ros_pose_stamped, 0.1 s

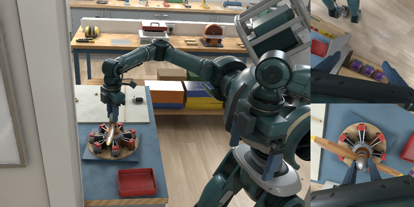R 491 -298 145, 1 0 -100, -32 95 0, 29. L 307 281 351, 0 0 -100, 0 100 0, 110. Base. Camera 698 673 743, -33 -82 -47, -94 34 6
right_pose: {position: {x: 0.4915, y: -0.2976, z: 0.1452}, orientation: {x: -0.164, y: 0.986, z: 0.001, w: 0.004}}
right_gripper: {position: 0.0287}
left_pose: {position: {x: 0.3068, y: 0.2809, z: 0.3514}, orientation: {x: 0.000, y: -1.000, z: 0.000, w: 0.000}}
left_gripper: {position: 0.1100}
base: {forward: 0.0000, left: 0.0000, turn_left: 0.000}

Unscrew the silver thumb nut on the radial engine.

right_pose: {position: {x: 0.4906, y: -0.2965, z: 0.1452}, orientation: {x: -0.194, y: 0.981, z: 0.003, w: 0.001}}
right_gripper: {position: 0.0000}
left_pose: {position: {x: 0.3067, y: 0.2813, z: 0.3514}, orientation: {x: 0.000, y: -1.000, z: 0.000, w: 0.000}}
base: {forward: -0.0001, left: -0.0002, turn_left: 0.000}
